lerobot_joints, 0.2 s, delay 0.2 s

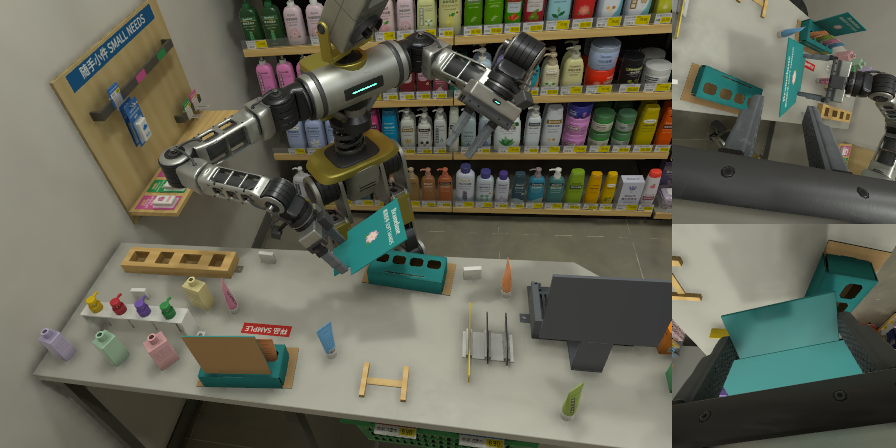R joints 87 81 -89 117 98 -58 146, 428 -277 182, 33 41 -85, -90 42 -15, 97. L joints 84 9 -33 68 -93 102 27, 516 -6 405, 0 -71 -71, -50 -61 61, 38. Torso joints 466. Base. Camera 1183 -550 1027, -69 25 -68, 47 87 -15
{"right_j1.pos": 86.9, "right_j2.pos": 81.4, "right_j3.pos": -88.5, "right_j4.pos": 117.1, "right_j5.pos": 98.1, "right_j6.pos": -58.4, "right_j7.pos": 145.7, "right_grip.pos": 88, "left_j1.pos": 83.5, "left_j2.pos": 9.4, "left_j3.pos": -32.9, "left_j4.pos": 68.3, "left_j5.pos": -92.6, "left_j6.pos": 101.8, "left_j7.pos": 27.0, "left_grip.pos": 35, "t1.pos": 465.6, "forward.pos": 0.0, "left.pos": 0.0, "turn_left.pos": 0.0}

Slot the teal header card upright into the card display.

{"right_j1.pos": 89.6, "right_j2.pos": 69.8, "right_j3.pos": -86.1, "right_j4.pos": 114.3, "right_j5.pos": 97.0, "right_j6.pos": -48.3, "right_j7.pos": 148.5, "right_grip.pos": 85, "left_j1.pos": 83.4, "left_j2.pos": 9.4, "left_j3.pos": -32.8, "left_j4.pos": 68.5, "left_j5.pos": -92.6, "left_j6.pos": 101.8, "left_j7.pos": 27.0, "left_grip.pos": 35, "t1.pos": 465.9, "forward.pos": 0.0, "left.pos": 0.0, "turn_left.pos": 0.0}
